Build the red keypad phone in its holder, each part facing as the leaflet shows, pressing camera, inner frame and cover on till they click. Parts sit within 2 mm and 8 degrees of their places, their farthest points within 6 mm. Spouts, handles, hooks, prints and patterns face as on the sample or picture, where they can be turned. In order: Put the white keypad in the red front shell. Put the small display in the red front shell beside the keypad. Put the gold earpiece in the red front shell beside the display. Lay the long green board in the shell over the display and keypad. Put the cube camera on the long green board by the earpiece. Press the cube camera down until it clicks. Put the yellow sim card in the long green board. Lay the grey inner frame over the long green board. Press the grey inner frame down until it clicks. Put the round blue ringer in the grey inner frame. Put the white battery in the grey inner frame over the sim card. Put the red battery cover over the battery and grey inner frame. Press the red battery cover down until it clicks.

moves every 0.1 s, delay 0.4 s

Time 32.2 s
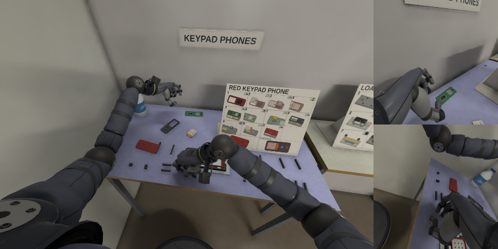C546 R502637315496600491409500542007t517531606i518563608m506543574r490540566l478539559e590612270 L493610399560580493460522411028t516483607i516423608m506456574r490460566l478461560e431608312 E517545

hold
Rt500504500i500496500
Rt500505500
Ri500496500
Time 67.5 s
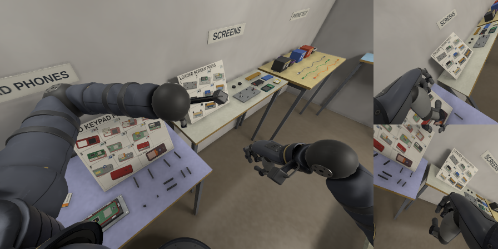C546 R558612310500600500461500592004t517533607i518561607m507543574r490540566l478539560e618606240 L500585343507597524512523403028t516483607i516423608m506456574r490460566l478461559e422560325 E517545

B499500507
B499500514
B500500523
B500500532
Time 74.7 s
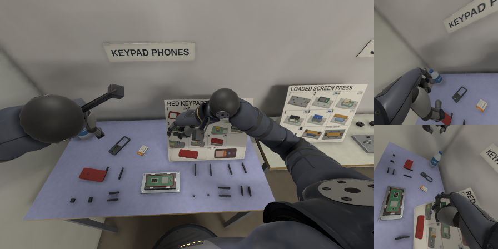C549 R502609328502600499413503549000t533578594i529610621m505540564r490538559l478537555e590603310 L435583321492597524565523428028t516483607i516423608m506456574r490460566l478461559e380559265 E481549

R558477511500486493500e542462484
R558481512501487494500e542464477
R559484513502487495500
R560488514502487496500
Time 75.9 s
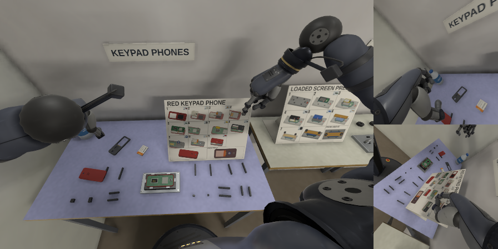C549 R570585344528595511404528497000t533578594i529610621m505541564r490538559l478537554e628560289 L435583321492597524565523428028t516483607i516423608m506456574r490460566l478461559e380559265 E481549

R512546537513495506500
R496550534513498506500
R483550531513500506500
R475547527512502506500
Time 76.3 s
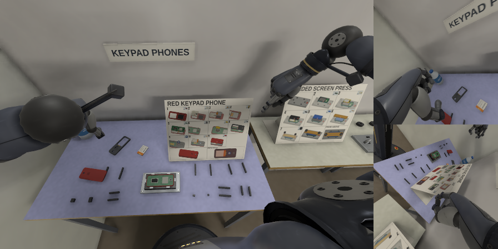C549 R592594358522594526405527484000t533578594i529610621m505540564r490538559l478537554e632546281 L435583321492597524565523428028t516483607i516423608m506456574r490460566l478461559e381559265 E481549

R471543523511503506500
R470538519511504505500
R470533514510504504500
R472527511508504503500
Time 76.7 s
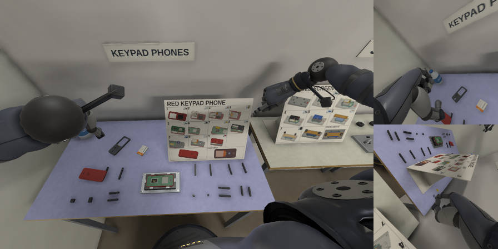C549 R592614374512589544403520485000t533578594i529610621m505540564r490538559l478537554e630556285 L435584321492597524565523428028t516483607i516423608m506456574r490460566l478461559e380559265 E481549

R476522509507503502500
R480518508506503502500
R484514506505502502500
R489510504504501501500
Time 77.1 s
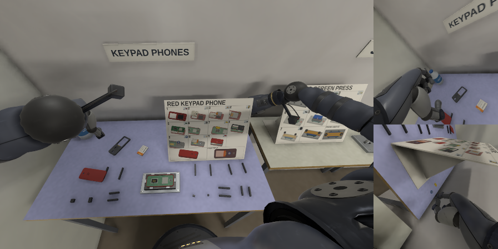C549 R581631383509582556401515494000t533578594i529610621m505540564r490538559l478537554e627568289 L435584321492597524565523428028t516483607i516423608m506456574r490460566l478461559e380559265 E481549

R493506502502501501500
R496503501
hold
hold
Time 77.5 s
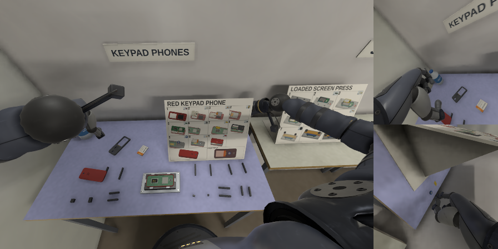C549 R572639387510577562401513500000t533578594i529610621m505540564r490538559l478537554e625576291 L435584321492597524565523428028t516483607i516423608m506456574r490460566l478461559e380559265 E481549

hold
hold
hold
R500499500
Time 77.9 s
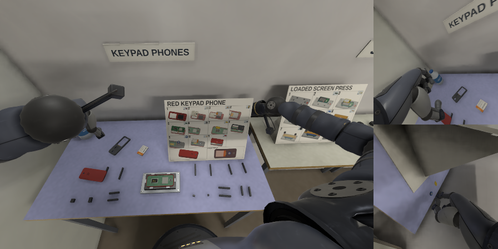C549 R570641388510576564401512501000t533578594i529610621m505540564r490538559l478537554e624578292 L435584321492597524565523428028t516483607i516423608m506456574r490460566l478461559e380559265 E481549

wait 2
R499500500
R495503500501500499500
R491507499502500498500
R489511499502500498500
R490513499501500498500
R493511499
R497507500
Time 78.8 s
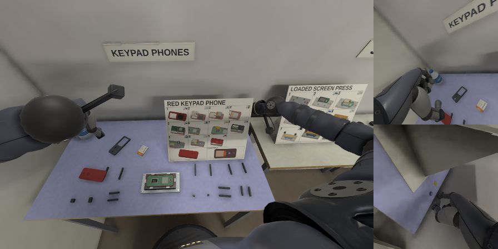C549 R570641388510576564401512501000t533578594i529610621m505540564r490538559l478537554e623578292 L435584321492597524565523428028t516483607i516423608m506456574r490460566l478461559e380559265 E481549

R500505500
R502503499
R505502498499499498500
R509501497497498497500
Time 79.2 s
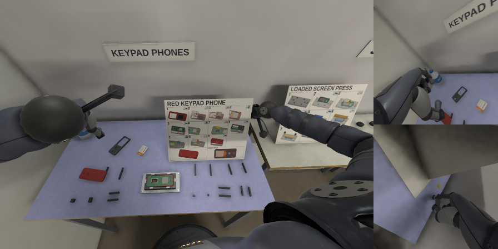C549 R566646387512575565401515501000t533578594i529610621m505540564r490538559l478537554e622581293 L435584321492597524565523428028t516483607i516423608m506456574r490460566l478461559e380559265 E481549

R513500496496498497500
R516500495495498496500i502498500
R519500494494497495500
R520500493494497495500i503498501
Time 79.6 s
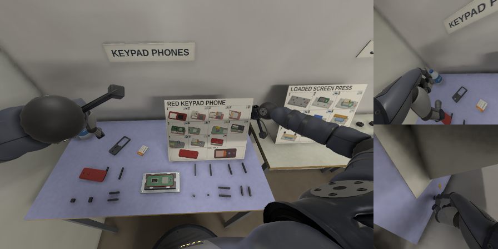C549 R566647387512575565401515501000t533578594i527611621m505540564r490538559l478537554e622582293 L435584321492597524565523428028t516483607i516423608m506456574r490460566l478461559e380559265 E481549

R520500492493497495500i503498501
R520500491493497495500
R519501490493496495500i503497501
R518501490493496495500
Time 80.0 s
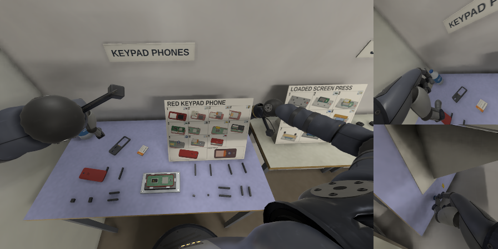C549 R572646385513578561402520496000t533578594i527610621m505540564r490538559l478537554e623579292 L435584321492597524565523428028t516483607i516423608m506456574r490460566l478461559e380559265 E481549

R517501490494497495500
R516502491494497495500
R513502492495497496500
R510502494496498497500i503499500
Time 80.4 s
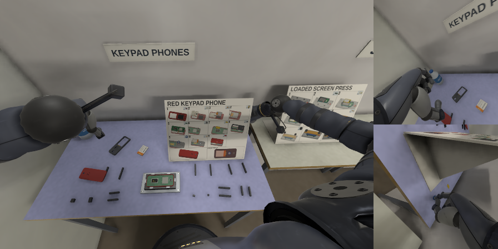C549 R580646381515583554404524489000t533578594i528610621m505540564r490538559l478537554e625575292 L435584321492597524565523428028t516483607i516423608m506456574r490460566l478461559e380559265 E481549

R507499496
R502495499
R495491502501499500500i501500500
R488489505502499502500i498501500
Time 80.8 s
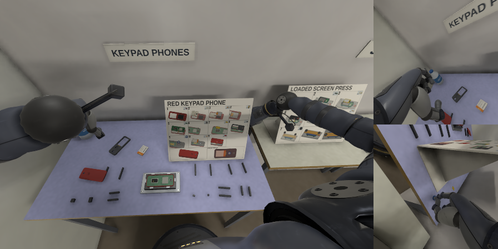C549 R586645377517586547405528483000t533578594i529609622m505540564r490538559l478537554e625573291 L435584321492597524565523428028t516483607i516423608m506456574r490460566l478461559e381559265 E481549

R479493508504498505500
R471498511505498507500i498501500
R469501513506498507500
R469502513506498508500
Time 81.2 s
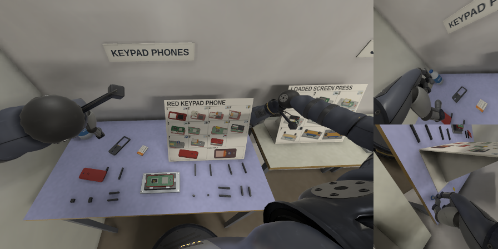C549 R587643376517587546406528481000t533578594i531608622m505540564r490538559l478537554e626572291 L435584321492597524565523428028t516483607i516423608m506456574r490460566l478461559e380559265 E481549

R469502512506497508500
R469502512506497508500
R472502511506498507500
R477502509505498506500
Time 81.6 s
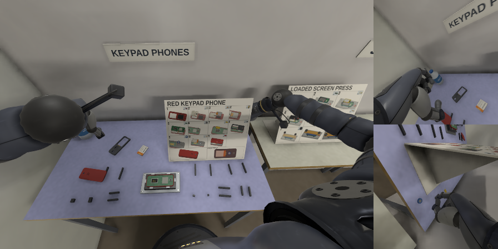C549 R575642381508585553404521480000t533578594i529610622m505540564r490538559l478537554e623577293 L435584321492597524565523428028t516483607i516423608m506456574r490460566l478461559e380559265 E481549

R484501506504499504500
R490501504502499502500
R495501501501499501500
R498500500
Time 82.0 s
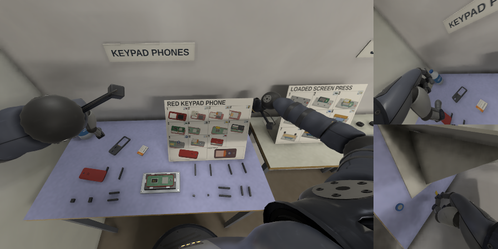C549 R562643387496580560403512478000t533578594i529610622m505540564r490538559l478537554e618585296 L435584321492597524565523428028t516483607i516423608m506456574r490460566l478461559e380559265 E481549

hold
hold
hold
R497503500
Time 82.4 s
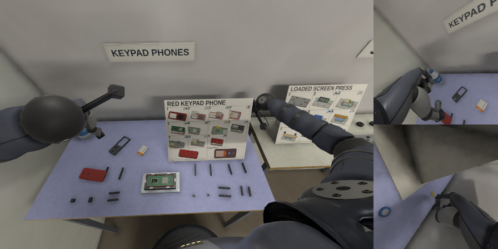C549 R557643389492578563403509477000t533578594i529610622m505540564r490538559l478537554e616588297 L435584321492597524565523428028t516483607i516423608m506456574r490460566l478461559e380559265 E481549

R493507500
R490511500
R490512499
R494510499
R498507500
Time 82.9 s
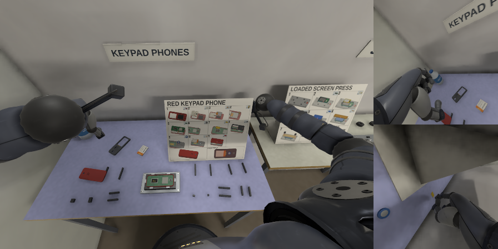C549 R556644389492577563403509477000t533578594i529610622m505540564r490538559l478537554e616588297 L435584321492597524565523428028t516483607i516423608m506456574r490460566l478461559e380559265 E481549

R500504500
R502503499499501500500
R506503498497502500500
R510502496495503499500
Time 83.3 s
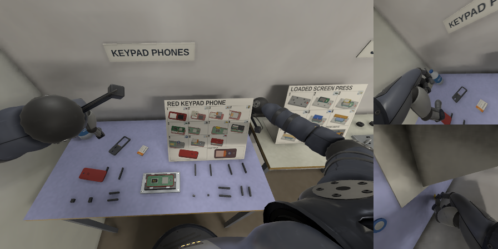C549 R552648389492578563403509477000t533578594i529610621m505540564r490538559l478537554e613591298 L435584321492597524565523428028t516483607i516423608m506456574r490460566l478461559e380559265 E481549

R515502494494504499500
R519502493493505499500i502498500
R522502492491506498500
R523501491490507497500i503497501
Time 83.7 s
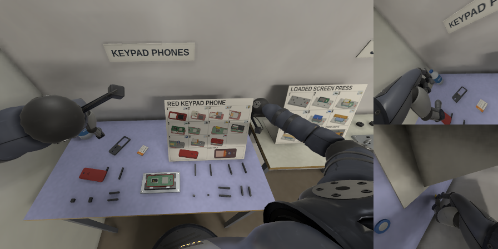C549 R554649388493579561403507479000t533578594i527611621m505540564r490538559l478537554e613591298 L435584321492597524565523428028t516483607i516423608m506456574r490460566l478461559e380559265 E481549

R523501491490508497500i502498501
R523501491491508498500
R522501491491507498500i501497501
R520501492492506497500i501496501
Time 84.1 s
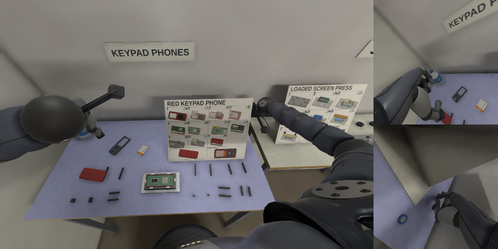C549 R562650385498586551401506486000t533578594i528611620m505540564r490538559l478537554e616588297 L435584321492597524565523428028t516483607i516423608m506456574r490460566l478461559e380559265 E481549

R517500494493505497500
R513500495495504498500
R508497497497503499500i501496502
R502494498
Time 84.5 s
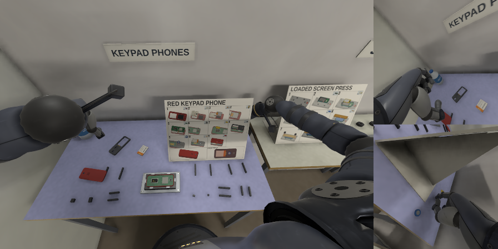C549 R572650380505592539400507496000t533578594i529611621m505540564r490538559l478537554e619584295 L435584321492597524565523428028t516483607i516423608m506456574r490460566l478461559e380559265 E481549

R495490500498501500500i500500501
R489489500495501502500i499502499
R482492499491502504500i499503499
R477496499488503506500
